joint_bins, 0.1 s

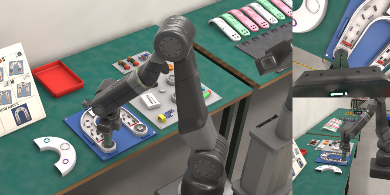R joints -35 27 109 0 43 1, 394 158 35, 0 0 -100, 56 -83 0, 3. Torso joints 355. Base. Camera -643 893 1259, 59 -51 -62, -62 -78 6

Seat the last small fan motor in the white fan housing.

128 128 128 128 128 128 32 128 128 128 128
